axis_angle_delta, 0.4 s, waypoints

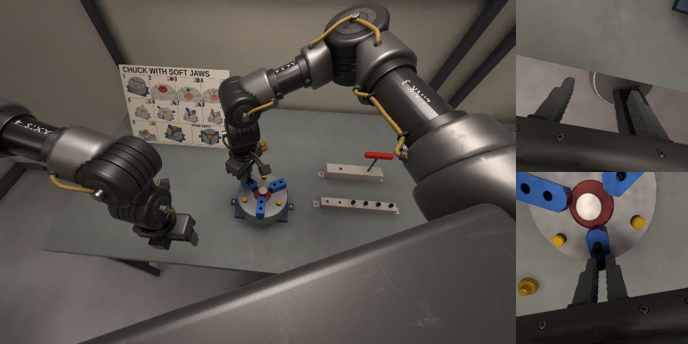R 482 -95 947, 3 -1 -100, -61 79 -2, 11. L 332 121 973, 0 0 -100, -38 -92 0, 69. Base. Head -17 56. Camera 118 -21 1511, 54 -17 -82, -30 -96 0

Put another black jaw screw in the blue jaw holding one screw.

right position: -0.1 -0.1 -0.1; gripper: 3.2
left position: 0.0 0.0 0.0
base: 0.0 0.0 0.0
